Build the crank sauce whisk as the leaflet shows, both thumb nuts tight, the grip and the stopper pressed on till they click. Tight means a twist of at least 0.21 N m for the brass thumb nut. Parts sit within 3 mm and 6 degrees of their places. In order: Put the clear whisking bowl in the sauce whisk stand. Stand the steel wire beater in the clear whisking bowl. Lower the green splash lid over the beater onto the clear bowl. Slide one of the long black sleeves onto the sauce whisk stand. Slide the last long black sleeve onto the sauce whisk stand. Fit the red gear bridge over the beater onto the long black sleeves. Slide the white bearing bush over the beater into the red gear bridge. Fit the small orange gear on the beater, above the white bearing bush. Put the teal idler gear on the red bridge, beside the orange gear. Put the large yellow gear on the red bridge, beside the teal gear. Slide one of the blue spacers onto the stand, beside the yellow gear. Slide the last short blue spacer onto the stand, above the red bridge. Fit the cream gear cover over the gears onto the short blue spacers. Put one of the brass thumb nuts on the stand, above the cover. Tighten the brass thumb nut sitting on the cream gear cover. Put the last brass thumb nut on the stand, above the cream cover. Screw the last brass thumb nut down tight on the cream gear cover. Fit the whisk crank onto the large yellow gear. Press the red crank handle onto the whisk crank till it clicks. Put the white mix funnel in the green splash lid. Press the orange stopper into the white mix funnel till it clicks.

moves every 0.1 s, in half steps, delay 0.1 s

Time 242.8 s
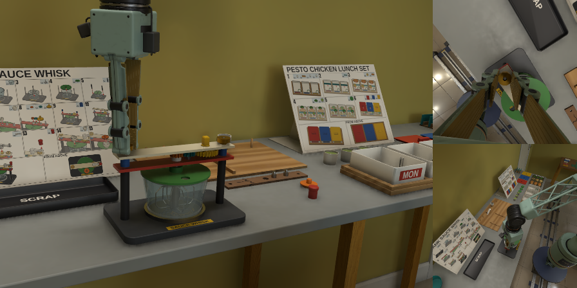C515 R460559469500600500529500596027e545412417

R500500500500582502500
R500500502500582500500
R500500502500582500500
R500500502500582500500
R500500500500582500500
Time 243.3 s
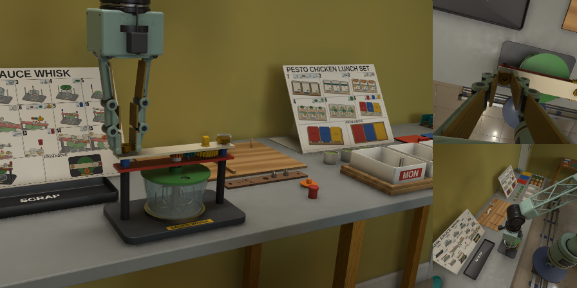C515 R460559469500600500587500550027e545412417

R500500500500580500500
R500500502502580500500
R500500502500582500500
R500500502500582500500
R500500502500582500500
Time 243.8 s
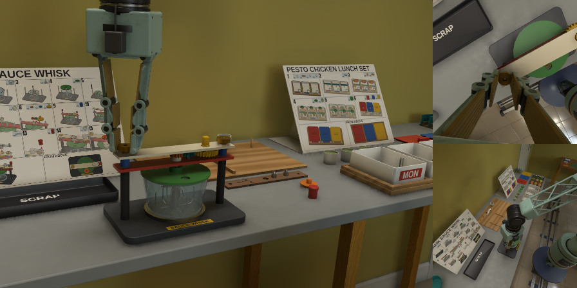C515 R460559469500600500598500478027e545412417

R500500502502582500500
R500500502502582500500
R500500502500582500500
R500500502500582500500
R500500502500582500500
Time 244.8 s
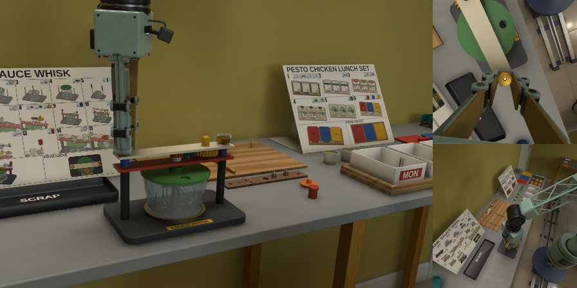C515 R460560469500600500488500401027e545412417

hold
hold
hold
R500500500500500500510
R500500500500500500508
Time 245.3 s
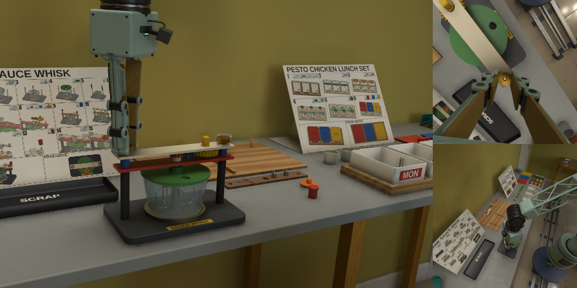C515 R460560469500600500473500404027e545412417

hold
hold
hold
hold
hold
hold
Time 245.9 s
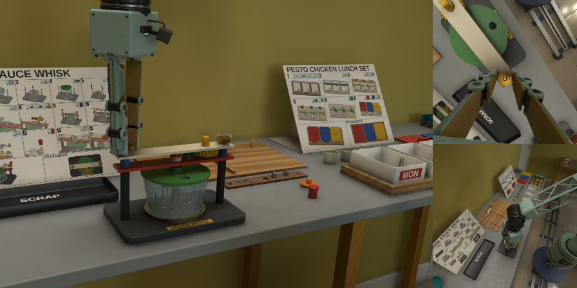C515 R460560469500600500473500404035e545412417

hold
R500500500500476500500
R500500500500452500500
R500500500500434500500
R500500500500424500500
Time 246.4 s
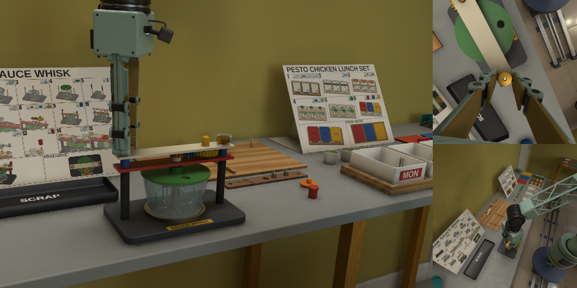C515 R460560469500600500495500400035e545412417

R500500500500418500500
R500500500500418500500
R500500500500418500500
R500500500500418500500
R500500500500418500500
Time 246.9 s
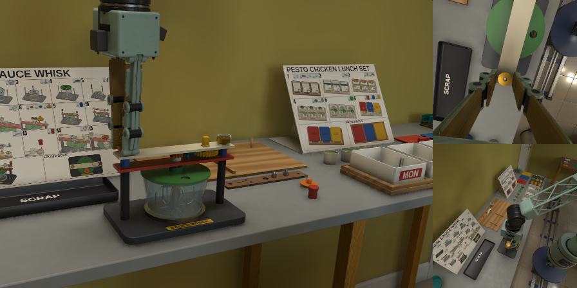C515 R460560469500600500564500423035e545412417

R500500500500418500500
R500500500500418500500
R500500500500420500500
R500500500500420500500
R500500502500418500500
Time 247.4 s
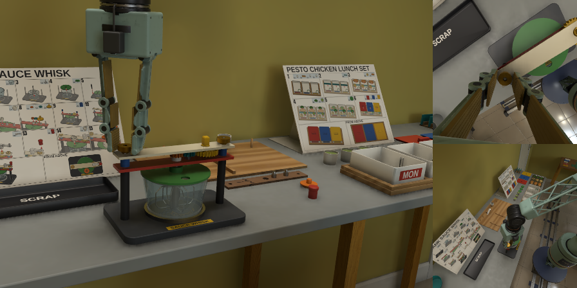C515 R460560469500600500599500487035e545412417

R500500502500418500500
R500500500500418500500
R500500498500418500500
R500500500500418500500
R500500500500418500500
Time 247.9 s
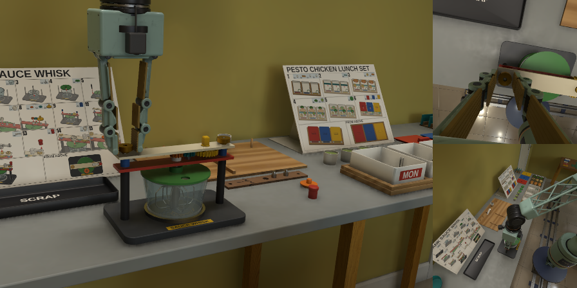C515 R460560469500600500581500558035e545412417

R500500500500418500500
R500500500500420500500
R500500500500420500500
R500500500500418500500
R500500500500418500500
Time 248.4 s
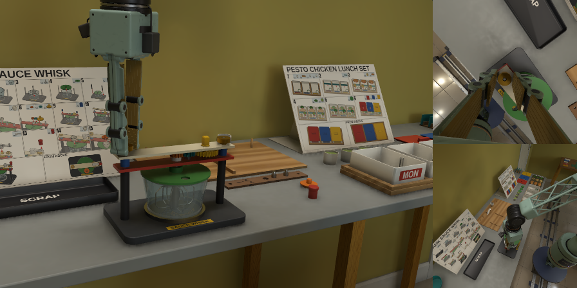C515 R460560469500600500521500598035e545412417

R500500500500418500500
R500500500500418500500
R500500500500418500500
R500500500500418500500
R500500500500420500500
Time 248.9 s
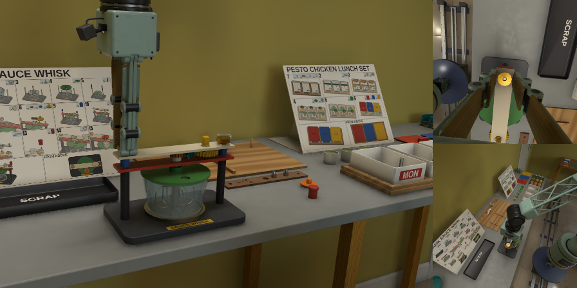C515 R460560469500600500448500585035e545412417

R500500500500420500500
R500500500500418500500
R500500500500418500500
R500500500500418500500
R500500500500418500500
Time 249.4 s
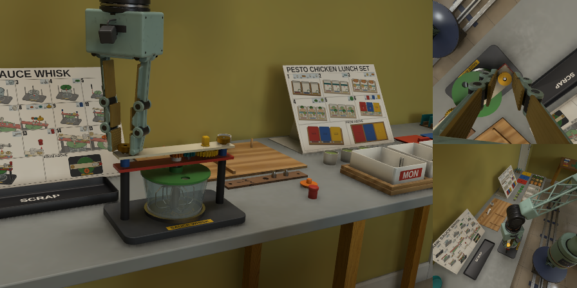C515 R460560469500600500404500528035e545412417

R500500500500418500500
R500500500500420500500
R500500500500430500500
R500500500500442500500
R500500500500466500500
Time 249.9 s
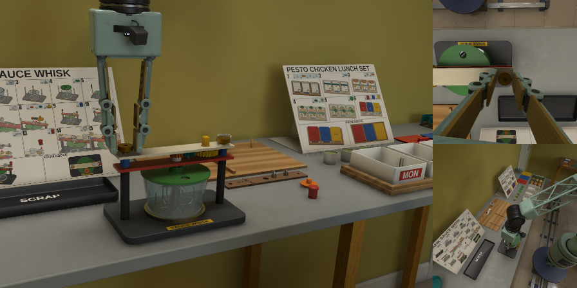C515 R460560469500600500409500460035e545412417

hold
hold
hold
R500500500500500500465
hold
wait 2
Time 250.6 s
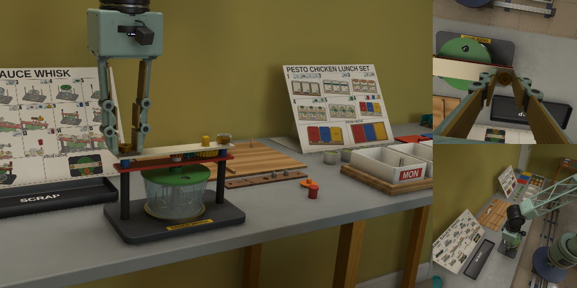C515 R460560469500600500413500450034e545412417

hold
hold
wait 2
R500500500500524502500
R500500500500548502500
R500500500500566500500
